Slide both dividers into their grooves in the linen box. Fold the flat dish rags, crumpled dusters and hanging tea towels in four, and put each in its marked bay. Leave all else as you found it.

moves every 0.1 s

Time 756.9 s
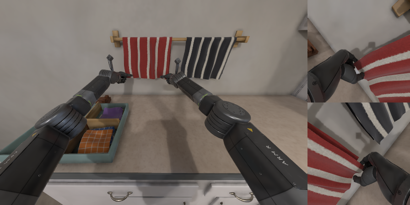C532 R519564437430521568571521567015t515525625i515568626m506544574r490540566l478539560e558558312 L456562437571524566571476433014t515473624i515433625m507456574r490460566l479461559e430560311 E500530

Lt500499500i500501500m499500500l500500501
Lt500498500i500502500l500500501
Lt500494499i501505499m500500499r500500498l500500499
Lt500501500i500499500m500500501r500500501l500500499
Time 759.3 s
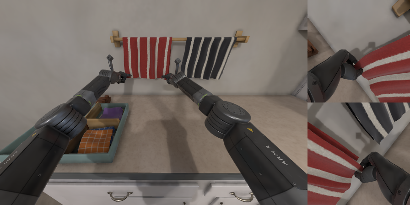C532 R519564437430521568571521567000t516539624i516554624m506544572r490541564l479539558e558558312 L456562437571524566571476433000t516460623i517446624m506456570r490460562l479460555e430560311 E500530

Rt500499500i500501500 Lt500491497i501509497m500500497r500500497l500500498
Rt500505498i500496498m500500501r500500501l500500501 Lt501489496i502511496m500500497l500500498
Rt501512496i502489496m500500497r500500497l500500497 Lm500500497r500499497l500499498
Rt501513496i502488496r500500497l501500497 Lt501488496m500500497l500499498
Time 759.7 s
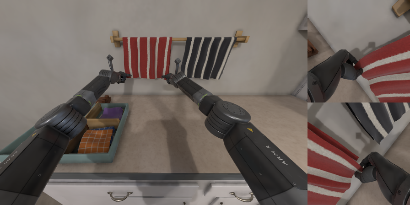C532 R519564437430521568571521567000t515539624i516554624m506544572r490540564l479539558e558558312 L456562437571524566571476433000t516460623i517447624m506456566r490459558l479460553e430560311 E500530

Rt501513496m500500497r500500497l501501497 Lm500500497
Rm500500497r500500497l501501498 Lm500499498r500499499l500499499
Rm500500497l500500498 Ll500499499
Rt501513495m500500497r500500497l500500498 Li502511496m500499499r499499499
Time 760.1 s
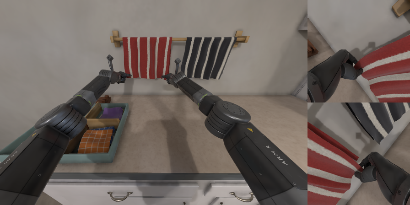C532 R519564437430521568571521567000t515539624i516553625m506544569r490540561l479540555e558558312 L456562437571524566571476433000t516459624i517447625m506455563r490458557l478458551e430560311 E500530

Ri502488495m500500497r500500497l500500498 Lr499499499
Rm500500497l500501498 Li501511495
Rm500500497r500501498l500501498 Li501511495r500499499
Rm500500497r500501498l500501498
